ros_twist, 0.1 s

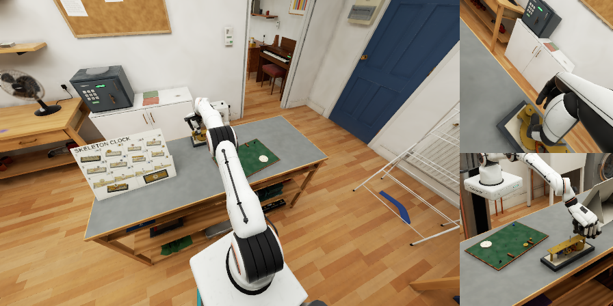R 913 -134 84, -1 0 -100, 99 14 -1, 13, tips 23 42 154, 25 90 156, 9 62 105, -14 57 94, -31 55 84. Camera 14 113 783, 60 -36 -72, -52 -86 0

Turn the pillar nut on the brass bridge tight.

twist: {linear: {x: -0.017, y: 0.077, z: 0.002}, angular: {x: 0.00, y: 0.00, z: 0.00}}
gripper: {position: 0.013}
thumb: {thumb_x: 0.000, thumb_y: 0.000, thumb_z: 0.000}
index: {index_x: 0.000, index_y: 0.000, index_z: 0.000}
middle: {middle_x: 0.000, middle_y: 0.000, middle_z: 0.000}
ring: {ring_x: 0.000, ring_y: 0.000, ring_z: 0.000}
little: {little_x: 0.000, little_y: 0.000, little_z: 0.000}
